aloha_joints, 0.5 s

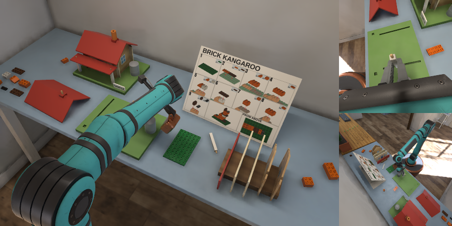R joints -13 1 111 44 70 77, 609 276 130, -11 65 -75, 99 15 -1, 11. Base. Camera 51 -311 977, 54 41 -74, 60 -80 0
[-0.225, 0.026, 1.946, 0.774, 1.230, 1.350, 0.10, 0.000, 0.000, 0.000]

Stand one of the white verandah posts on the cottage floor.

[-0.198, -0.127, 2.167, 0.853, 1.217, 1.252, 0.00, 0.000, 0.000, 0.000]
